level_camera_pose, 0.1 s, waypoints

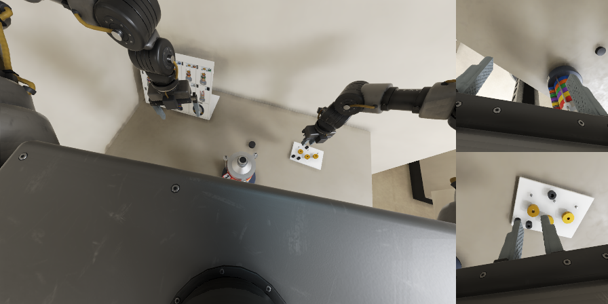R 379 647 328, 0 100 -1, 100 0 10, 27. L -166 434 332, 0 100 0, 99 0 10, 110. Base. Camera 751, 0 92 40, 100 0 0
R595662332500600499600500510027 L458608333500600500599500510110 B500500500

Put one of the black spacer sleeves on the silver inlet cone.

R605669337500600500600500509027
